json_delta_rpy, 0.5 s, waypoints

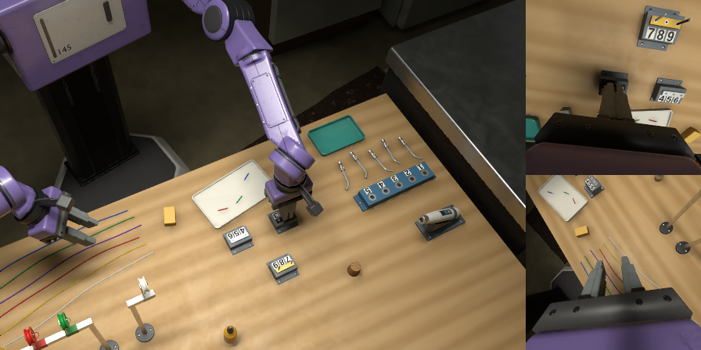R 506 -241 142, 34 46 -82, 80 -60 0, 30. L 689 150 53, 6 -2 -100, -24 -97 0, 3. Camera 1080 -311 1199, -37 36 -86, 63 78 5

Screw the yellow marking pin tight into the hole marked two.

{"right": {"position": {"x": -0.2, "y": 0.7, "z": 0.1}, "rotation": {"roll": 0.0, "pitch": -0.4, "yaw": 0.0}}, "left": {"position": {"x": 0.4, "y": -0.3, "z": -0.1}, "rotation": {"roll": -0.1, "pitch": -0.4, "yaw": 3.3}, "grip": 0.00}}
